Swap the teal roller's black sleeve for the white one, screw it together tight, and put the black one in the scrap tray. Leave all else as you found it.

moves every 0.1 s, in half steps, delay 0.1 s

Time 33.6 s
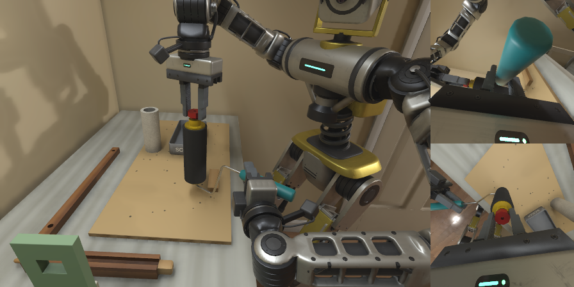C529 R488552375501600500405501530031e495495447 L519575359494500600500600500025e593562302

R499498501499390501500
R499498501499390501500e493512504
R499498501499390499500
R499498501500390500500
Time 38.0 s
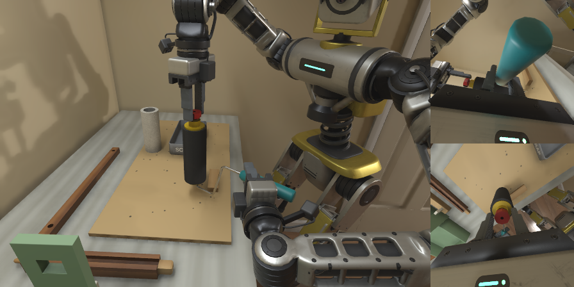C529 R488551376501600499562500578039e503485445 L519576359494499600500600501025e593562302

R500500500501610499500
R500498500501602499500
R500498500500564500500
R500500500500522500500
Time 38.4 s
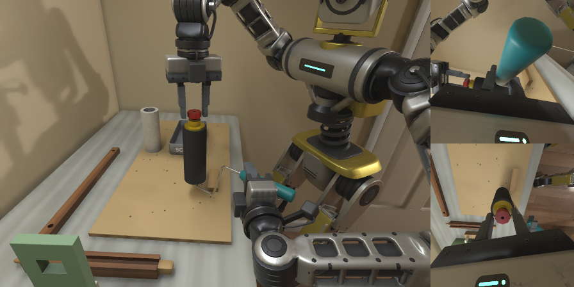C529 R488551376501600499598500520039e508480443 L519576359494499600500600501025e593562302

hold
R500500500500500500461
hold
hold
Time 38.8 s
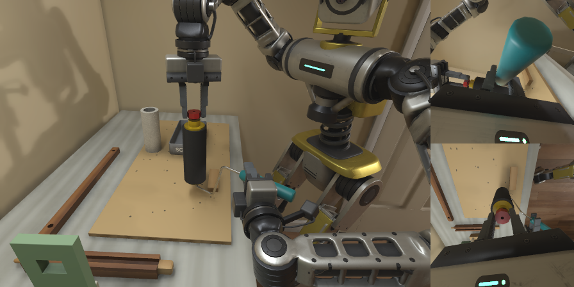C529 R488551376501600500598499519031e508480443 L519576359494499600500600501025e593562302

hold
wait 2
R500500500500452500500
R500500500500406500500
R500500500500392500500
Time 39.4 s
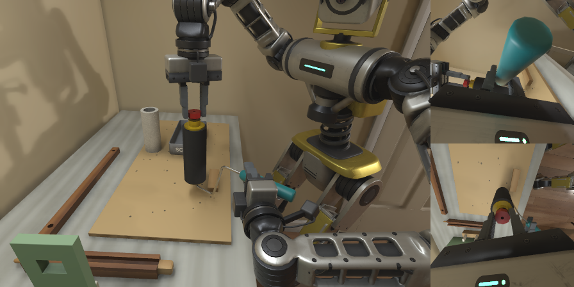C529 R488551376501600500586499551031e505482444 L519576359494499600500600501025e593562302

R501500501499390501500
R501500501499390501500
R500500500500390500500
R500500500500390500500e486518503
